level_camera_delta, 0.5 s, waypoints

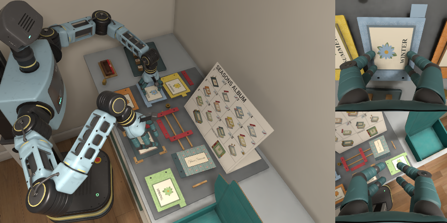R -27 804 495, 50 87 -1, -3 0 -100, 22, tips 19 -19 131, 19 19 131, -19 19 131, -19 -20 131. L -49 1092 997, 0 100 0, -92 0 -39, 64, tips 19 40 131, 19 -41 131, -19 -41 131, -19 40 131. Base. Camera 1132, 3 79 61, 100 -4 0

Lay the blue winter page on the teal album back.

R500500500500500500499i500500500m500500500r500500500 L500474499500500500485t500481497i500528495m500529495r500472495 B500500500
